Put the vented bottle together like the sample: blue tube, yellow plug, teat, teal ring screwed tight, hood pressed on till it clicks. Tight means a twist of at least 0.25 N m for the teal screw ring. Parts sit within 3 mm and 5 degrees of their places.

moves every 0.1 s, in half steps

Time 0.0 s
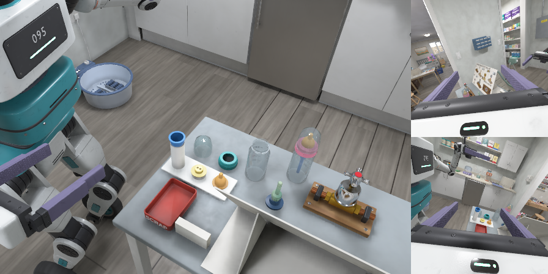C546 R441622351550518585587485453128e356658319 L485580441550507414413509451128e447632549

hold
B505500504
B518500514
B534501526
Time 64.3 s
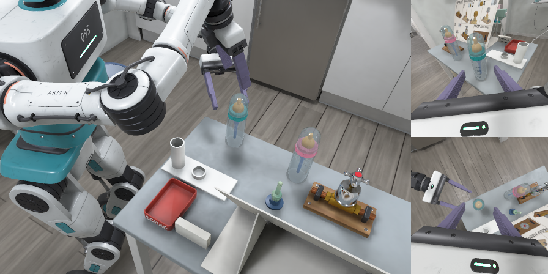C546 R521633432531594516544500410085e472591355 L521672448521544413403499476088e447644553

hold
hold
hold
hold
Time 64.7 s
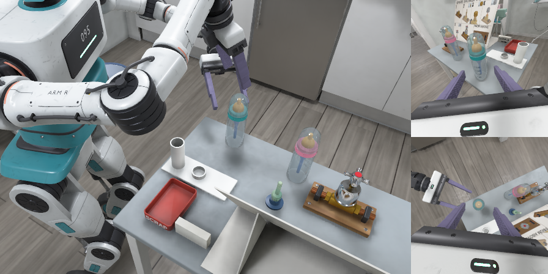C546 R521633432531594516544500410085e472591355 L521672448521544413403499476088e447644553

done
